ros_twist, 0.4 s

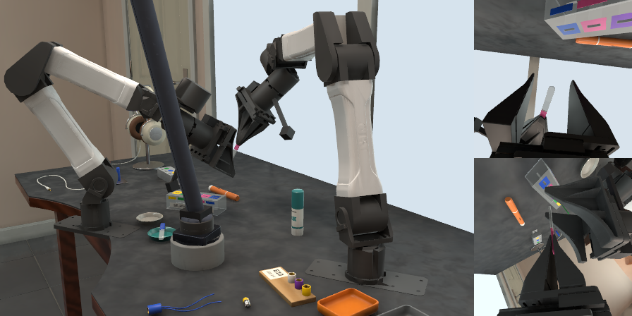R 293 50 970, -11 71 -69, -88 25 40, 2. L 268 81 902, 73 -43 -53, 54 84 7, 55. Camera -759 -466 1204, 87 44 -23, 44 -90 -2

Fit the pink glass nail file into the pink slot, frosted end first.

right_twist: {linear: {x: -0.007, y: 0.025, z: 0.003}, angular: {x: -0.10, y: -0.11, z: 0.12}}
right_gripper: {position: 0.000}
left_twist: {linear: {x: -0.148, y: 0.031, z: 0.003}, angular: {x: 0.06, y: 0.13, z: 0.03}}
left_gripper: {position: 0.055}
